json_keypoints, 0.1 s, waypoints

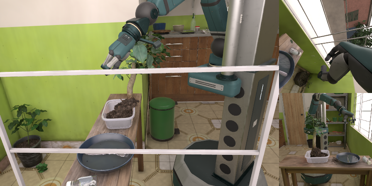R 83 691 335, 41 34 -85, -52 85 10, 9, tips 18 30 106, 18 64 107, 6 43 74. Camera -433 998 509, 71 -60 -38, -66 -75 -4
{"arm": {"points": [34.3, 649.4, 436.9, 90.6, 678.4, 334.0, 75.7, 702.8, 336.7], "thumb": [17.6, 29.8, 105.5], "index": [18.0, 63.8, 106.9], "middle": [6.2, 43.2, 74.0]}}

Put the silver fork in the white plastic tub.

{"arm": {"points": [12.3, 653.4, 435.6, 72.2, 687.9, 336.3, 54.4, 712.7, 338.9], "thumb": [17.5, 28.6, 106.1], "index": [17.8, 65.4, 107.4], "middle": [6.2, 43.3, 75.0]}}
